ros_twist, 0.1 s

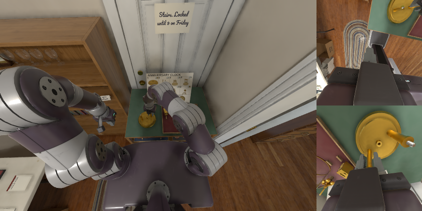R 453 35 84, 0 0 -100, 23 97 0, 27. L 274 244 324, 1 0 -100, 1 -100 0, 0. Base. Camera 17 -26 901, 54 -1 -84, -3 -100 -1

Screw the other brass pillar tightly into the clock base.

right_twist: {linear: {x: 0.001, y: 0.006, z: 0.005}, angular: {x: -0.04, y: 0.02, z: 0.07}}
right_gripper: {position: 0.027}
left_twist: {linear: {x: 0.000, y: 0.000, z: 0.000}, angular: {x: 0.00, y: 0.00, z: 0.00}}
left_gripper: {position: 0.000}
cmd_vel: {linear: {x: 0.000, y: 0.000}, angular: {z: 0.00}}
